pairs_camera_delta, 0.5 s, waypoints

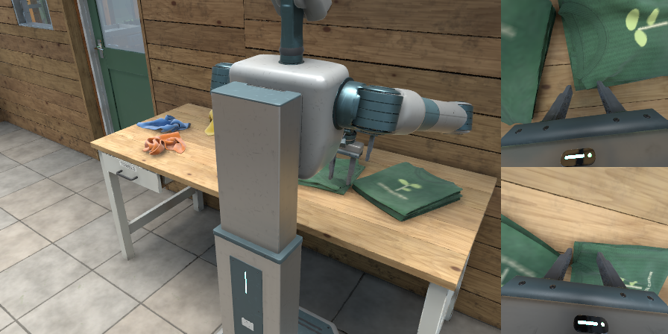R 352 46 1561, -3 87 49, -85 -28 45, 62. L 475 -50 1729, -3 86 50, -84 -29 45, 62. Base. Camera 1648, -3 -88 -47

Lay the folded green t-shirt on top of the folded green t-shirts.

R: position x=-11 y=+26 z=+22 rotation rx=+0.3 ry=+0.3 rz=-0.3 | L: position x=-12 y=+26 z=+21 rotation rx=-0.1 ry=+0.0 rz=+0.0 | base forward=+0 left=+0 turn_left=+0.0
